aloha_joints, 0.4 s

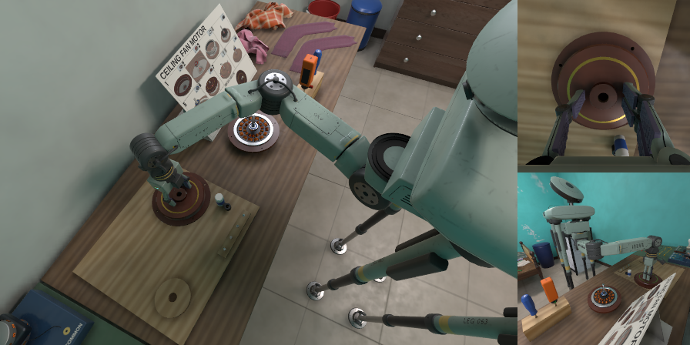R joints 15 97 -90 88 -83 90 63, 721 272 832, 0 0 -100, 18 -98 0, 62. Torso joints 611. Base. Camera 310 399 1602, 27 -38 -88, -82 -57 -1
[0.270, 1.692, -1.571, 1.539, -1.452, 1.573, 1.091, 0.51, 0.611, 0.000, 0.000, 0.000]

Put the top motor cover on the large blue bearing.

[0.270, 1.692, -1.571, 1.540, -1.452, 1.573, 1.092, 0.25, 0.611, 0.000, 0.000, 0.000]
